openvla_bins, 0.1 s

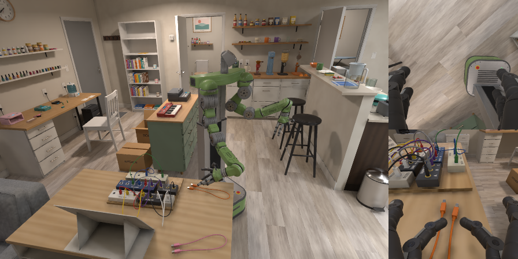R 51 333 1445, -88 32 34, 18 -43 88, 126, tips 18 -83 143, 18 82 143, -18 18 147, -18 -18 146. L 759 17 1850, 3 90 43, -81 28 -52, 126, tips 18 74 147, 18 -74 147, -18 -74 147, -18 74 147. Base. Camera 1775, -4 -90 -43

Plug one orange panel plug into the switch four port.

121 132 132 126 131 129 254 128 128 128 128 128 128 128 128 128 128 128 128 128 128 128 128 128 128 255 128 128 128 128 128 128 128 128 128 128 128 128 128 128 128
